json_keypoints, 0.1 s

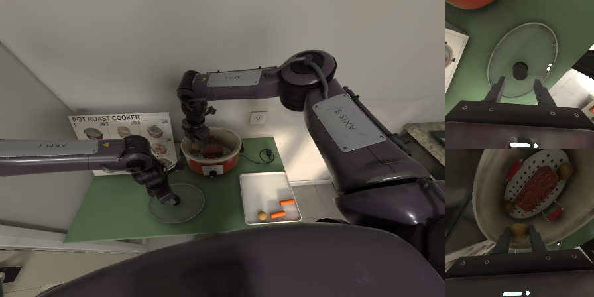R 545 18 171, -2 12 -99, -77 -63 -6, 35. L 366 153 105, 0 0 -100, -93 -36 0, 56. Base. Head -12 54. Camera 129 -12 695, 57 -12 -81, -21 -98 0
{"right": {"points": [547.2, 3.5, 289.8, 566.0, 35.7, 172.5, 523.6, 0.8, 169.0]}, "left": {"points": [365.8, 153.2, 224.8, 330.6, 139.1, 104.9, 401.3, 166.6, 104.8]}, "base": [0.0, 0.0, 0.000], "head": [-0.208, 0.941]}

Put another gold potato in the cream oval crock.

{"right": {"points": [546.1, 7.5, 243.1, 563.3, 38.0, 125.7, 525.2, 6.8, 122.4]}, "left": {"points": [365.7, 152.3, 225.0, 330.5, 138.2, 105.0, 401.1, 165.7, 105.0]}, "base": [0.0, -0.1, 0.000], "head": [-0.206, 0.940]}
